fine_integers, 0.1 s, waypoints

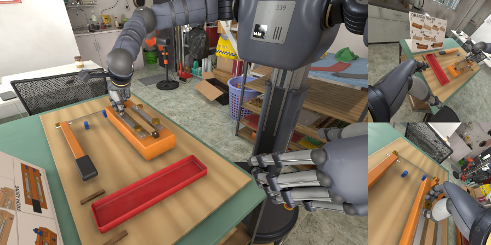R 562 -274 98, 0 1 -100, -14 -99 -1, 28, tips 15 25 124, 24 68 125, 6 68 125, -10 40 66, -21 39 59. L 517 297 256, -36 -74 -57, -93 31 18, 96, tips 15 12 123, 21 -106 124, 4 -106 125, -13 -107 122, -28 -104 102. Base. Camera 766 371 441, -51 -67 -54, -78 63 -3
56228,-27375,9792,-31282,2177,-40,2820,1485,2497,12441,2400,6796,12544,585,6838,12524,-1007,4049,6610,-2099,3930,5950,51715,29736,25555,13856,-17362,5066,9600,1505,1199,12309,2108,-10565,12424,401,-10619,12530,-1254,-10691,12154,-2814,-10436,10222,0,0,0

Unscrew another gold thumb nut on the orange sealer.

56225,-27367,9839,-30980,5093,6,2849,1475,2487,12490,2409,6775,12549,584,6757,12528,-1014,4041,6593,-2134,3930,5877,51655,29778,25534,13846,-17357,5073,9600,1502,1196,12309,2112,-10563,12425,401,-10617,12531,-1257,-10692,12154,-2817,-10435,10223,2,4,-3
